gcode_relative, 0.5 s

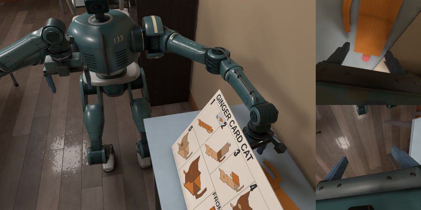R 332 -118 230, 0 0 -100, 0 100 0, 110. L 592 457 37, -1 0 -100, 24 -97 -1, 89. Base. Camera 1077 67 799, -72 11 -68, 17 99 -2

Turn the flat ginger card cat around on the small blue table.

T2 G91 G1 X2.0 Y-0.5 Z-22.5
